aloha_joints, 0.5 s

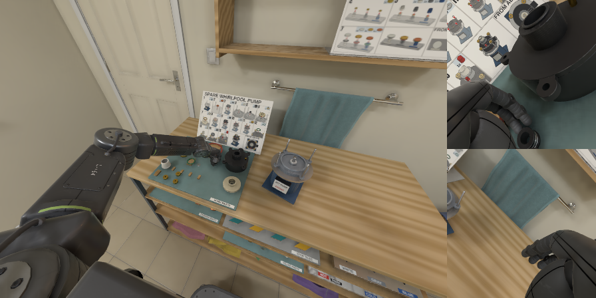R joints 26 109 -3 119 99 -68 29, 419 -384 383, 0 0 -100, 100 0 0, 81, tips 13 -10 103, 18 89 104, 3 90 105, -11 90 102, -24 88 86. L joints 82 40 -115 73 65 -27 42, 638 235 23, 0 1 -100, -97 23 0, 24, tips 13 -21 104, 20 -58 105, 5 -57 106, -8 -34 56, -18 -33 50. Torso joints 713. Base. Head 18 42. Camera 133 25 610, 71 23 -67, 31 -95 0
[1.437, 0.691, -2.008, 1.277, 1.128, -0.479, 0.736, 0.30, 0.013, -0.021, 0.104, 0.020, -0.058, 0.105, 0.005, -0.057, 0.106, -0.008, -0.034, 0.056, -0.018, -0.033, 0.050, 0.447, 1.894, -0.060, 2.079, 1.733, -1.188, 0.499, 1.00, 0.013, -0.010, 0.103, 0.018, 0.089, 0.104, 0.003, 0.090, 0.105, -0.011, 0.090, 0.102, -0.024, 0.088, 0.086, 0.713, 0.000, 0.000, 0.000, 0.313, 0.731]

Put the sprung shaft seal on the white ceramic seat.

[1.438, 0.691, -2.008, 1.277, 1.129, -0.479, 0.736, 0.03, 0.013, -0.024, 0.105, 0.020, -0.049, 0.106, 0.005, -0.051, 0.106, -0.008, -0.034, 0.056, -0.018, -0.033, 0.050, 0.447, 1.894, -0.060, 2.079, 1.733, -1.188, 0.499, 1.00, 0.013, -0.010, 0.103, 0.018, 0.089, 0.104, 0.003, 0.090, 0.105, -0.011, 0.090, 0.102, -0.024, 0.088, 0.086, 0.713, 0.000, 0.000, 0.000, 0.313, 0.731]
